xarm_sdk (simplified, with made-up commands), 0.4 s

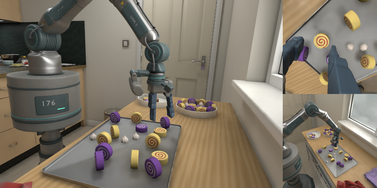R 562 297 82, 0 0 -100, -27 -96 0, 62. Base. Camera 1081 -136 335, -79 56 -23, 57 82 3
arm.set_servo_cartesian([561.9, 297.2, 82.3, 180.0, 0.0, -15.9])
arm.set_gripper_position(581)
base.move(0.0, 0.0, 0.0)

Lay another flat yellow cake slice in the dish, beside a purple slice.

arm.set_servo_cartesian([561.3, 298.1, 65.3, 179.9, -0.3, -16.0])
base.move(0.1, -0.1, 0.0)
